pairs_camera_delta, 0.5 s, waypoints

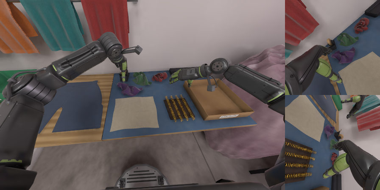R 238 -71 603, 3 33 94, -97 -22 11, 96, tips 15 -12 123, 21 106 124, 4 106 125, -13 107 122, -28 104 102. L -106 -124 563, 0 69 72, 5 72 -69, 96, tips 15 12 123, 21 -106 124, 4 -106 125, -13 -107 122, -28 -104 102. Base. Head -3 46. Camera 1345, 0 -69 -72

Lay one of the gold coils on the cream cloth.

R: position x=-6 y=+42 z=-58 rotation rx=-25.1 ry=-5.2 rz=-5.1 thumb thumb_x=+0 thumb_y=+0 thumb_z=+0 | L: position x=+0 y=+0 z=+0 | base forward=+0 left=+0 turn_left=+0.0
